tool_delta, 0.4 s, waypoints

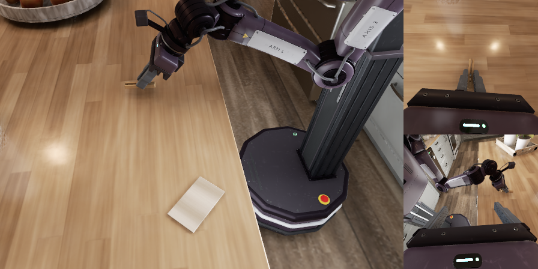R 10 235 859, 24 56 -79, -97 5 -25, 110. L -148 468 572, -63 78 -2, -4 0 100, 12. Camera 507, -1 76 65, 100 1 0

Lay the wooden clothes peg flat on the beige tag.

R500500500500500500500 L474373448523500472488
